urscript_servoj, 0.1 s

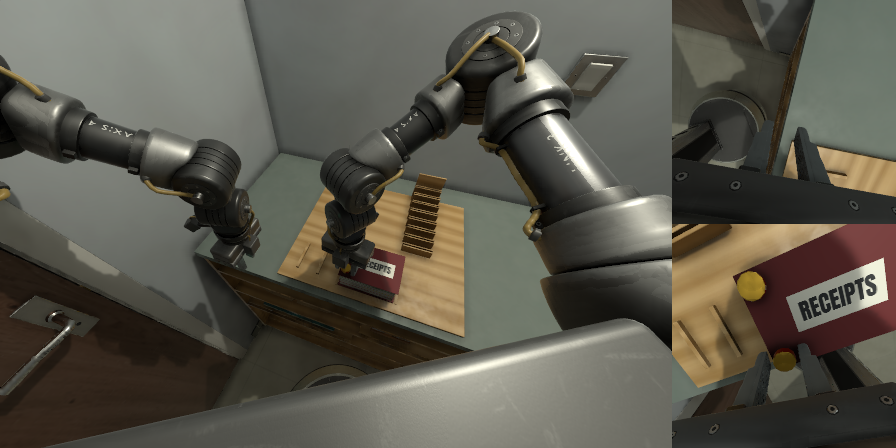R joints 107 7 -120 124 -59 -1 -120, 391 -89 93, 0 0 -100, -62 -78 0, 33. L joints 111 13 -124 120 -63 1 -109, 451 160 110, 7 12 -99, 87 -50 0, 26. Torso joints 802. Base. Camera 125 -14 612, 62 -11 -78, -18 -98 0
servoj([1.8616, 0.1304, -2.0870, 2.1627, -1.0235, -0.0124, -2.0871]) # right
rq_move(178) # right
servoj([1.9295, 0.2311, -2.1634, 2.0857, -1.0988, 0.0250, -1.8963]) # left
rq_move(195) # left
set_torso([0.802])
set_base([0.000, 0.000, 0.0000])

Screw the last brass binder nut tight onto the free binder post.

servoj([1.8631, 0.1318, -2.0907, 2.1617, -1.0177, -0.0082, -2.3499]) # right
set_base([0.000, 0.000, 0.0001])
